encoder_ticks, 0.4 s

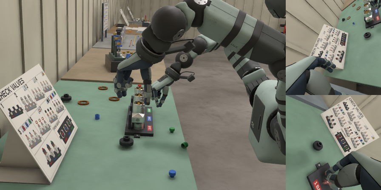R joints 148 43 54 121 51 -8 -34, 469 -153 134, 0 -1 -100, 92 39 0, 0, tips 13 35 104, 14 43 106, 5 37 58, -8 35 51. L joints 162 35 28 65 59 -62 -90, 504 348 315, -1 0 -100, -82 57 1, 66, tips 13 0 105, 20 -79 106, 5 -78 106, -8 -34 55. Torso joints 621. Base. Camera 409 1093 547, 10 -95 -29, -99 -12 5
3731,2541,2657,3430,2633,1958,1661,0,13,35,104,14,43,106,5,37,58,-8,35,51,3889,2451,2366,2785,2718,1345,1025,66,13,0,105,20,-79,106,5,-78,106,-8,-34,55,621,0,0,2048

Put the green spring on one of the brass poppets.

3726,2569,2662,3455,2588,1928,1565,0,13,31,104,14,47,106,5,37,58,-8,34,52,3889,2451,2366,2785,2718,1345,1025,66,13,0,105,20,-79,106,5,-78,106,-8,-34,55,621,0,0,2048
